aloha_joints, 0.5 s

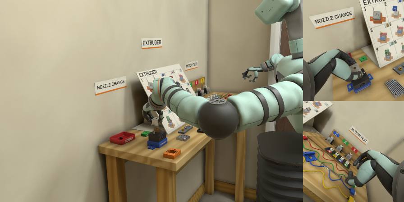R joints -23 55 80 73 127 -94 -15, 221 -747 127, 41 5 -91, 89 -21 40, 12, tips 15 22 91, 15 56 92, 5 37 62. L joints 75 61 -54 103 93 -57 69, 579 82 104, -14 -52 -84, -97 26 1, 21, tips 13 -22 104, 17 -55 105, 3 -56 105. Torso joints 165. Base. Camera 296 1050 404, 29 -93 -22, -96 -29 -4
[1.310, 1.058, -0.937, 1.790, 1.628, -0.987, 1.205, 0.26, 0.013, -0.022, 0.104, 0.017, -0.055, 0.105, 0.003, -0.056, 0.105, -0.404, 0.960, 1.398, 1.274, 2.217, -1.633, -0.258, 0.14, 0.015, 0.022, 0.091, 0.015, 0.056, 0.092, 0.005, 0.037, 0.062, 0.165, 0.000, 0.000, 0.000]

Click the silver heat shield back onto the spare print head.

[1.307, 1.048, -0.946, 1.812, 1.557, -0.982, 1.238, 0.07, 0.015, -0.042, 0.098, 0.017, -0.042, 0.101, 0.004, -0.051, 0.103, -0.410, 0.950, 1.414, 1.280, 2.240, -1.640, -0.258, 0.14, 0.015, 0.021, 0.091, 0.015, 0.056, 0.092, 0.005, 0.036, 0.063, 0.165, 0.000, 0.000, 0.000]
